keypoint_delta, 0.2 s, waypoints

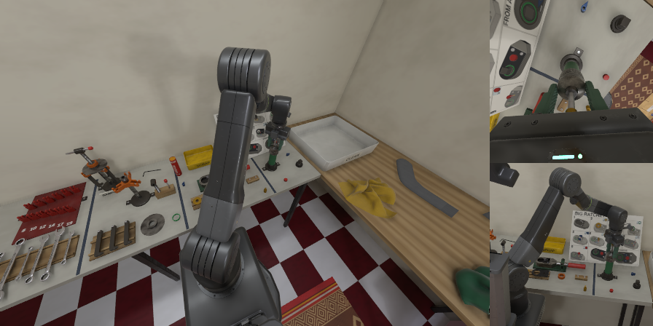R 158 556 652, 0 100 0, 85 0 -53, 48. Camera 719, 0 72 69, 100 0 0

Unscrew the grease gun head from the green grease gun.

R501500500486500504515499494
